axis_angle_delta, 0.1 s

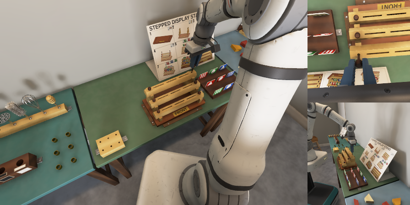R 555 70 189, 0 0 -100, -61 79 0, 14. Camera -7 163 673, 54 10 -83, 18 -98 0

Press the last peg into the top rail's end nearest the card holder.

position: 0.0 0.0 -0.3; rotation: 0.83 -0.57 0.00 0.7; gripper: 0.0
